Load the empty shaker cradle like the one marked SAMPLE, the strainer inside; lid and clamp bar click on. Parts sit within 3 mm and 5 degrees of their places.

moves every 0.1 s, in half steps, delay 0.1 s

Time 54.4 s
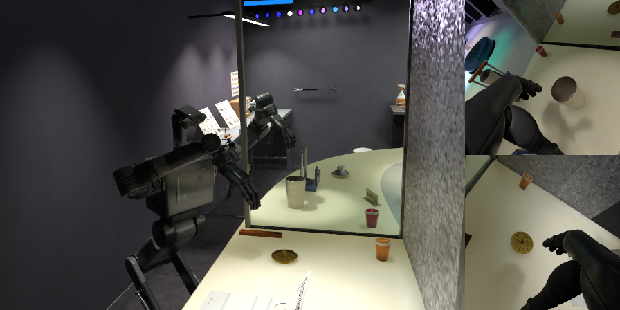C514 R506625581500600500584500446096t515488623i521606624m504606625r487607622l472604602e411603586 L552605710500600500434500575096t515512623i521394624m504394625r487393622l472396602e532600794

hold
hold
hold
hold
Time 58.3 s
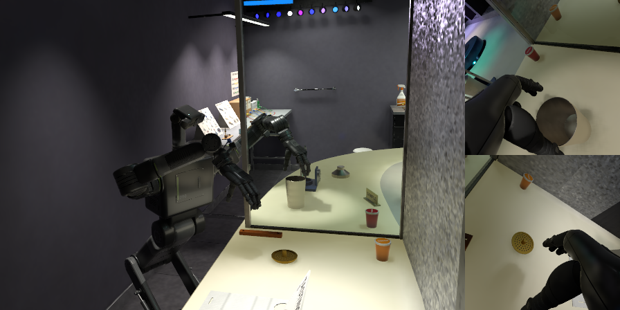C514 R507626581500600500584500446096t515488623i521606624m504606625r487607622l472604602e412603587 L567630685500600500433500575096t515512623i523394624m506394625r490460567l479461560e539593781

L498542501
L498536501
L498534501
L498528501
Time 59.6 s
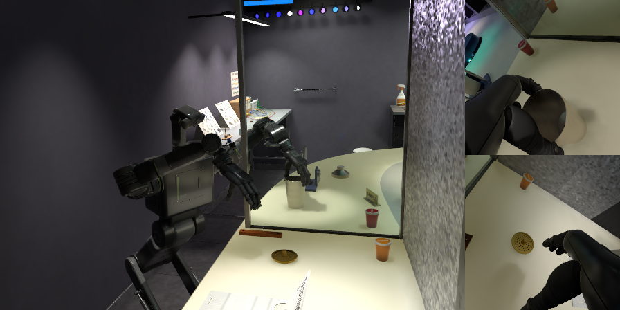C514 R507626581500600500584500446096t515488623i521606624m504606625r487607622l472604602e412603587 L567642685500600500433500575086t515505624i523405625m506402625r490460567l479461560e541598782

Lt500495501i500502501m500501500r500500499
Lt501486502i499508501m500503500r500500497l500500498
Lt501477502i498516501m500509500
Lt501474501m500511500r500500497l501500497
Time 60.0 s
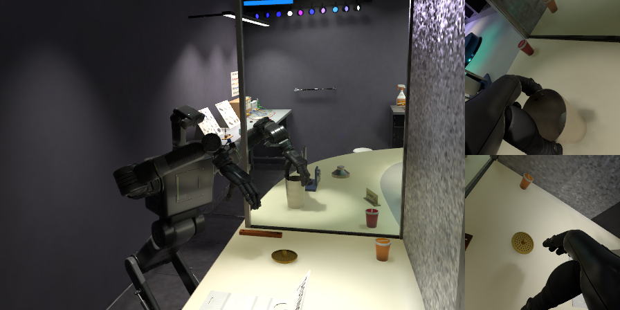C514 R507626581500600500584500446096t515488623i521606624m504606625r487607622l472604602e412603587 L567642685500600500433500575081t515501625i524406625m506406625r490460565l479461559e541598782

Lt501472499i499517500m500512499r500500497
Lr500500497l501499497
Lr500500497
Lt502473500r500500497l500500498
Ll500500498
Lr500499497l500500498
Rr500499500
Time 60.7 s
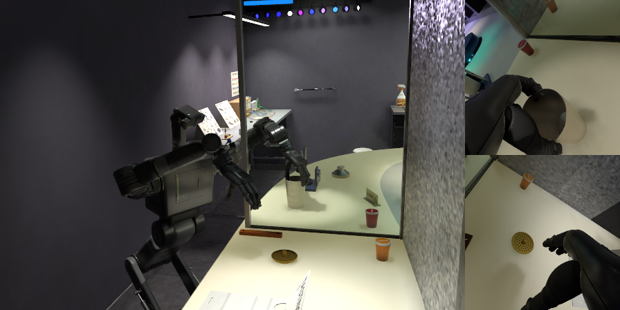C514 R507626581500600500584500446096t515488623i521606624m504606625r487607622l472604602e412603587 L567642685500600500433500575079t515501624i524406625m506407625r490460560l479460554e541598782

Ri501500500m501500500r500480501l501492504 Ll500499498
Ri502500500m502500500r501448487l503463506
Ri502500500r502438457l507439486 Lr500499499
Rr502459447l506447460
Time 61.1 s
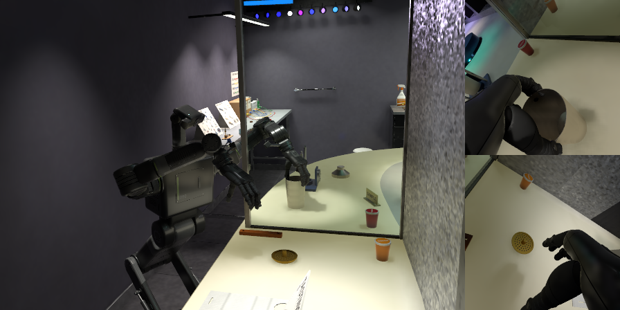C514 R507626581500600500584500446096t515488623i522605624m505606625r488581621l473591608e412603587 L567642685500600500433500575079t515501624i524407625m506407625r490459557l479459551e541598782

Rr502486461l505474456
Rr501499488l501496474 Li498517501r499499499l500499500
Rr500500498l500500492
R499500498t500502501i501494501m500497500r500500497l500501495 L496494502
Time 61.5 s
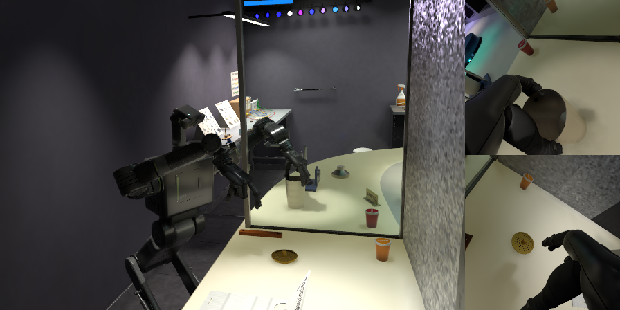C514 R507626581500600500584500446096t515488623i523606624m506606625r490540569l479538565e412603587 L567642685500600500433500575079t515501624i524406625m506407625r490458557l478459551e541598782

R514514492t500508501i500489501m500492500 L496478502
R532532482t500511501i500486501m500488500 L493462499500502500500
R553552471t500512501i500488500m500488500l500500499 L476452490
R570564464t500512500i500489500m500488500 L454454485500504500500
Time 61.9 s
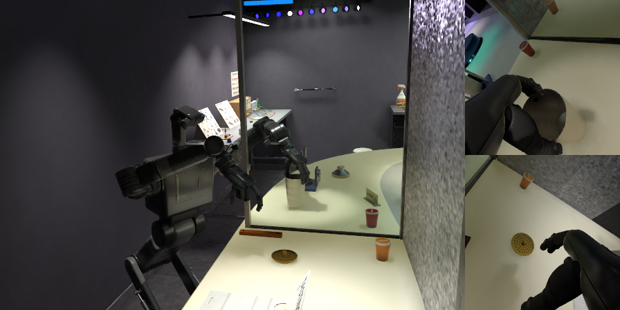C514 R510629580500600500584500446086t515495624i523594626m506599625r490540566l479539560e414604587 L567639685500600500434500575079t515501624i523406625m506407625r490458556l478458551e541597782

R578574458t500512500i500489500m500488500 L426458475500506500500
R578576458499502498500t500512500i500489500m501488500 L411466470500508500500
R576576459t500512500i500494500m501488500 L414474471500508500500
R573572463t500509500i500495500m500495500 L424480475500508500500
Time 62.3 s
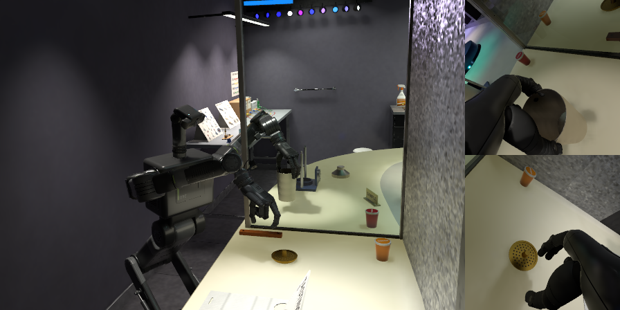C514 R526643572500600500584501446056t515510624i523580626m506583625r490540566l479539560e428611588 L555631681500600500437500577079t515501624i523406625m506407625r490458556l478458551e537588779

R560558468t500503500i500497500m500495500 L434484478500510500500
R543542478t500503500 L439484478500510500500
R521522489t500507499i500495499m500495499r500500499l500500499 L444484480500510500500
R505506496t500501500i500499500m500499500r500501500l501500500 L452484483500510500500
